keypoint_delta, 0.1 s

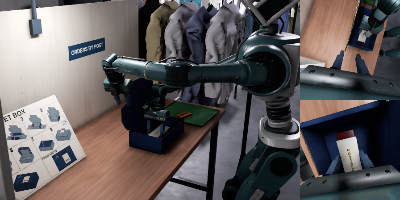R 30 694 1460, -8 98 -17, -88 1 47, 54. L -109 494 1351, 17 90 40, 92 0 -39, 36. Base. Camera 738, 0 34 94, 100 -1 0

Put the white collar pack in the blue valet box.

R500511500496500502504500498 L500500500 B500500500
